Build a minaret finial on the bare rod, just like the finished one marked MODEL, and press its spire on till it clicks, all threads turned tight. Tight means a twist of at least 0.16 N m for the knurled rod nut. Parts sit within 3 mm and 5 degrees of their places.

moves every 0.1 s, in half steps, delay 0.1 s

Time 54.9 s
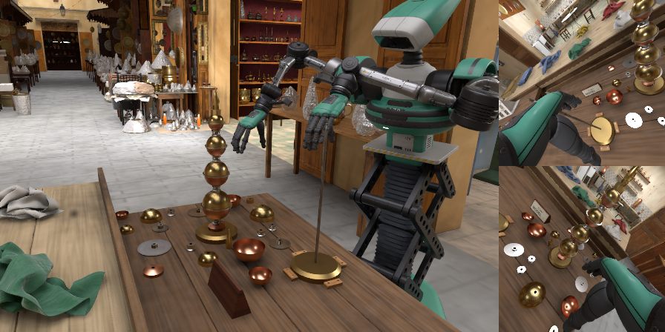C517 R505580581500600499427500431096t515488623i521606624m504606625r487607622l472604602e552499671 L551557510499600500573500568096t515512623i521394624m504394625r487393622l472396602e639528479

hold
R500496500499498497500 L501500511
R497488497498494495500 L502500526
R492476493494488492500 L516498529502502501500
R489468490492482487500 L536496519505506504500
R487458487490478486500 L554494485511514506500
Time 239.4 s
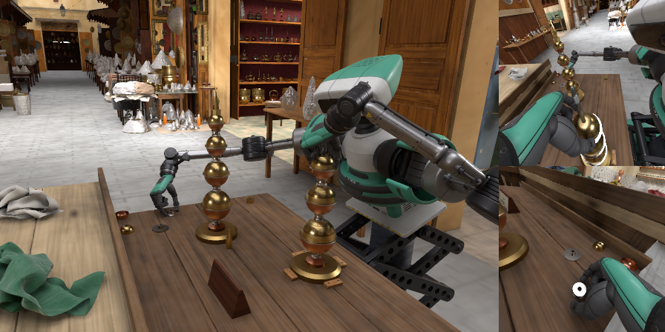C517 R430639571534591476443499418025t515519625i515574625m506543574r490540566l479539560e507589612 L549564482525590535582499442035t516487625i515421625m507455563r490458556l478458551e619561414

Rt500506500i500495500 Lt500493499i500507499
Rt500512500i500489500 L500498500t499500500i499500500
Rt500512500i500488500 Lt500501500i500499500
Rt500511500i500489500 L499498496t500501500i500498500
Rt500503499i500497499l500500499 L490492485t500502500i500498500
Rt501507497i501493497m500500498r500500498l500500498 L480484472t500503500i500497500
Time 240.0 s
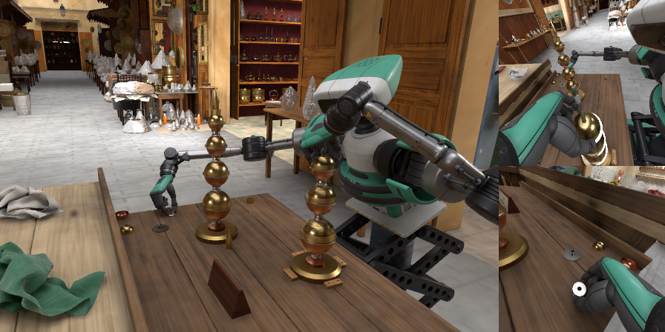C517 R429639571534591476443499418010t515529625i515565626m506543574r490540566l479539560e507589612 L548563482526590535582499442038t517489625i515419625m507455563r490458556l478458551e619561414

Rt501510496i502490496m501500497r500500497l501500497 L464484462t500503500i500497500m500500501
R500496500r500500497 L450492459t499501500m500501505r500502503l500501501
R500480500t501512497i501489497m500500497r500500497l501501497 L438522472501494499500m500501506r500502506l500502505e470500502
R506460500m500500497r500500497 L428552488504486499500i500499500m500500506r500501505l500501504
R524436498m500500497r500500497l500500498 L422570499504482499500m500500506r500500503l500501503
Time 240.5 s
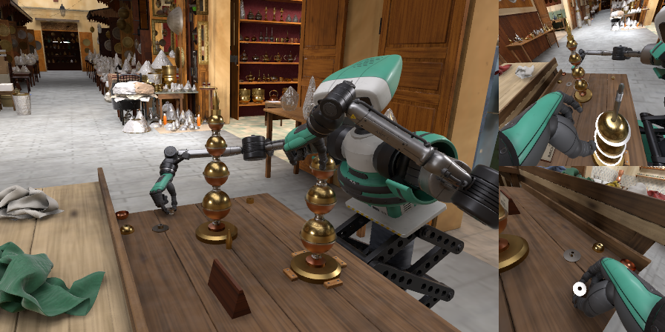C517 R429636570534591476443499418010t515529624i515564625m506543570r490540562l479540556e507589613 L535564474525590536583499445041t516492625i515416625m507456568r490460560l478460554e612561414

R547424498500498500500m500500497r500500497l500500498e532478576 L421578506506480500500m500501505r500500502l501502503
R574426496500496500500 L422580511506480500500r500500502l501501503
R590436493499494499500m500500497r500501497l500501498 L425580516506480500500r500500502
R598440492499494499500 L427580526506478500500m500500501r500500502l500500502e465518507
R599440493500494497500 L428582533506478500500r500500502e462516510
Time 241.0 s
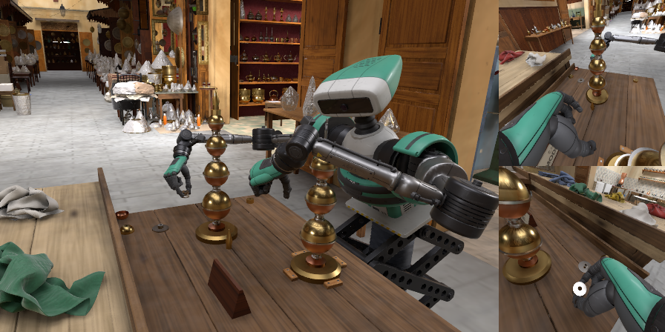C517 R449617569534591477446499416010t515529624i515564625m507543565r490541557l479541552e520582636 L512587477519587546592500462041t515492625i515415625m507457574r490460564l479461558e601567416

R599440493500494497500m500501498r499501499l500501499 L434580539506480500500r500500502l500500501
R596440493499492499500 L438582546506480500500
R596440493499492499500 L440582553506480500500
R596440493499494499500m500501499r500502499 L444578557506480500500
R598440492500494497500 L448574558504480501500e452516523
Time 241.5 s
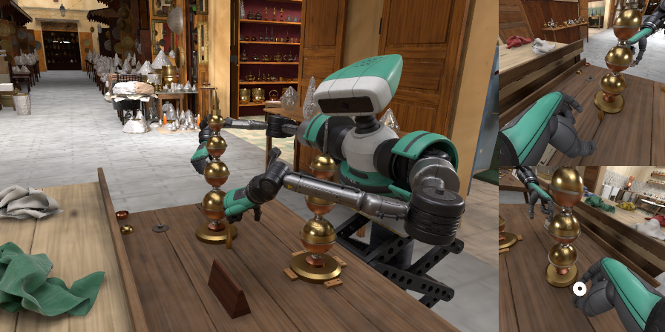C517 R473603568535591479450499413010t515529624i515564625m507544563r490542556l478542552e532573647 L496606488513584553597500477041t515492625i515415625m507457574r490460566l478461559e591573419

R598438492500494497500 L452568554504480501500e454512524
R596438491499494499500 L464552543503484500500
R595438486499494499500 L476536530503490500500
R592436478499492499500 L487516516
R587434468500492497500 L497506506
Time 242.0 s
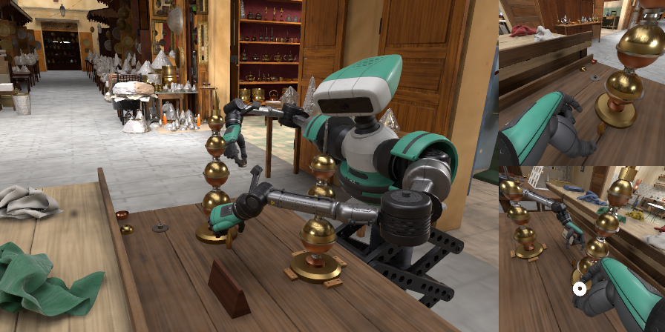C517 R498588565537591481455500411010t515529624i515564625m507545563r490543556l478542551e546562655 L486620500507582557599500489041t515492625i515415625m507457574r490460566l478461559e580577425

R577432455500494497500
R570432443499494499500 L500500500500498500500
R559432432499494499500
R549434422499492499500e378552436
R539438415499492499500
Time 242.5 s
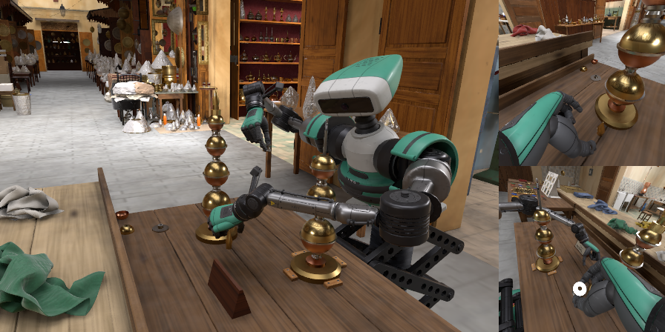C517 R517570551538591483460500408010t515529624i515564625m507545563r490543556l478542551e540565652 L486621500506582557599500490041t515492625i515415625m507457574r490460566l478461559e580577425

R533440409500494500500
R532440408500494500500
R530440406499494499500 L503498500
R530442406499494499500
R529442408500494500500e457452393
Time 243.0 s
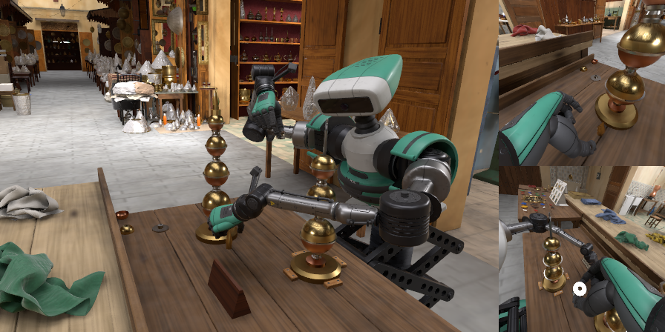C517 R527553524539591486466501406010t515529624i515564625m507545563r490543556l478542551e506567616 L486621500506582557599500490041t515492625i515415625m507457574r490460566l478461559e580577425

R530440409499494501500
R530440409497496500500
R529442408499496499500
R529442408499494499500
R527444412497494500500
